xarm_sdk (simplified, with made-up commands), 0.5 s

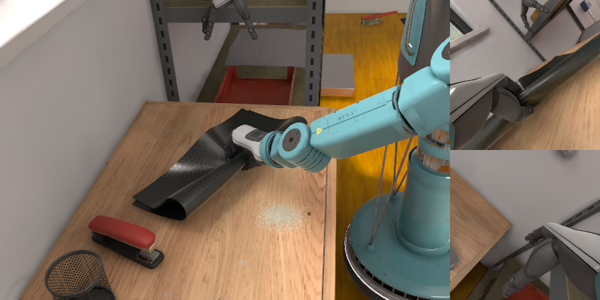R 566 42 961, 0 0 -100, 100 0 0, 96, tips 15 -12 123, 21 106 124, 4 106 125. L 491 367 820, 34 -24 -91, -74 52 -41, 0, tips 16 -40 123, 21 -55 125, 4 -56 124. Camera 333 1090 1411, 20 -78 -60, -98 -20 -8
right.set_servo_cartesian([565.6, 41.5, 961.4, 180.0, 0.0, 90.0])
right.set_gripper_position(850)
right.move_thumb(15.0, -12.0, 123.1)
right.move_index(21.2, 105.6, 124.3)
right.move_middle(4.0, 106.3, 125.3)
left.set_servo_cartesian([491.4, 366.7, 820.2, -155.5, -0.2, -125.1])
left.set_gripper_position(3)
left.move_thumb(16.1, -40.2, 122.6)
left.move_index(21.1, -55.5, 124.8)
left.move_middle(3.7, -55.6, 123.8)

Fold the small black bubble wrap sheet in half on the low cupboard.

right.set_servo_cartesian([565.8, 41.4, 961.3, 180.0, 0.0, 90.0])
left.set_servo_cartesian([492.7, 365.5, 818.6, -171.4, -0.3, -125.1])
left.set_gripper_position(0)
left.move_thumb(16.3, -50.2, 119.3)
left.move_index(20.4, -46.0, 121.1)
left.move_middle(3.9, -53.6, 122.9)
